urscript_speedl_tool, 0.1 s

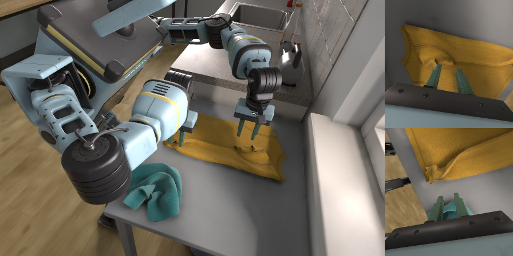R -10 552 541, -1 100 0, 95 1 -31, 26. L 224 536 576, -1 100 0, -95 -1 31, 36. Base. Camera 1437, 5 67 74, 100 -8 0

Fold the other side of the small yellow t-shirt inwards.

speedl(in_tool([0.006, -0.050, 0.093, -0.05, 0.02, 0.01]), a=5) # right
rq_move(195) # right
speedl(in_tool([0.054, -0.051, 0.111, 0.00, 0.00, 0.00]), a=5) # left
rq_move(172) # left
set_base([0.000, 0.000, 0.00])
